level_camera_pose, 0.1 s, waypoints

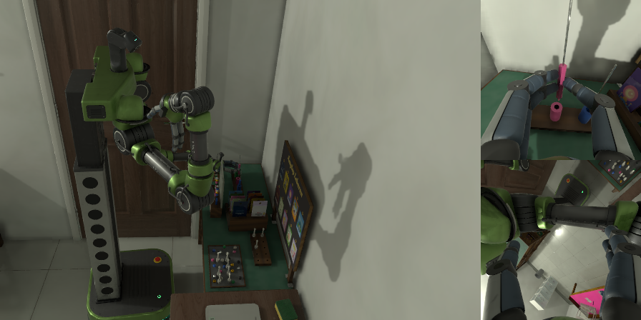R -192 662 1105, -29 90 31, 70 43 -58, 126, tips 0 -75 146, 12 74 147, -12 74 147. L 108 1320 1843, 98 17 11, 12 -4 -99, 5, tips 0 11 145, 12 -11 146, -12 -11 146. Base. Camera 2165, 5 56 82, 100 -9 0
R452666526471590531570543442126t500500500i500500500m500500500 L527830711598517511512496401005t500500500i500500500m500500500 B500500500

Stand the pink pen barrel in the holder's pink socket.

R452666526470591530570542442126 L527831711597517518519497402000t500490496i500507497m500507497
